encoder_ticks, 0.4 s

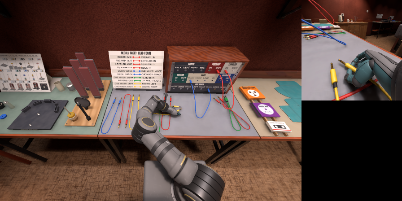R joints -51 85 -59 73 15 67 166, 529 -37 -1, 44 -52 -74, -77 -64 0, 3, tips 16 28 90, 16 47 92, 6 38 52. Torso joints 561. Base. Head 0 49. Camera 18 159 710, 66 0 -75, 0 -100 0
1468,3014,1382,2882,2216,2812,3938,3,16,28,90,16,47,92,6,38,52,561,0,0,2048,2047,2603

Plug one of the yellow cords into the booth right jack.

1431,2967,1349,2927,2193,2822,3921,0,17,30,89,16,43,89,6,38,52,561,0,0,2048,2047,2603
